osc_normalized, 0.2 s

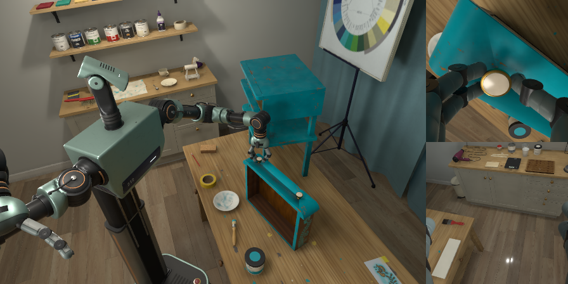R 365 -516 861, 77 -39 -50, -47 -88 -4, 126, tips 0 -75 146, 12 74 147, -12 74 147. L 429 468 334, 0 -1 -100, 100 2 0, 23, tips 0 21 145, 12 -18 146, -12 -19 146. Camera 809 -561 1324, -41 67 -62, 88 47 -9

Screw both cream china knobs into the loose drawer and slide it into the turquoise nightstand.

[0.000, 0.000, 0.000, 0.000, 0.000, 0.000, -1.00, 0.000, 0.000, 0.000, 0.000, 0.000, 0.000, 0.000, 0.000, 0.000, 0.001, 0.004, -0.003, 0.000, 0.001, 0.154, 0.58, 0.000, 0.036, 0.003, 0.000, -0.026, 0.002, 0.000, -0.027, 0.002]
